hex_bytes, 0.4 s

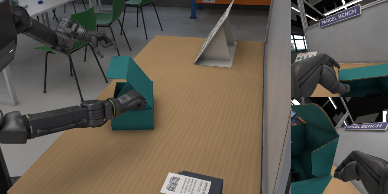R -38 547 940, 48 72 50, 64 -68 36, 0, tips 12 32 105, 15 41 105, 5 36 58, -8 34 52, -18 33 47. L -163 433 1177, 50 71 -49, -87 42 -28, 33, tips 13 -8 105, 13 -71 106, 5 -36 62, -8 -34 55, -18 -33 50. Base. Camera 664, -2 48 88, 100 4 0

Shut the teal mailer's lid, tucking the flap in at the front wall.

8309E4953A55753244FFF80080080080080080080080182D8017F68257FB7F7818A457668DE6866DDAA0960800800800800800800800800800800800800800800800800800800
